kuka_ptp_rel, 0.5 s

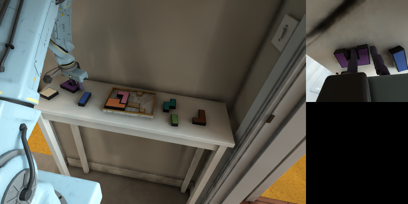R joints -6 52 20 98 -51 37 63, 591 174 867, 13 -5 -99, -32 -95 0, 29. Torso joints 568. Camera -17 -231 1351, 77 7 -64, 16 -98 9

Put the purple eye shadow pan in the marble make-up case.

PTP_REL {A1 4.00, A2 -2.99, A3 6.36, A4 -0.02, A5 -0.96, A6 5.89, A7 -12.00}
GRIP(57.5)
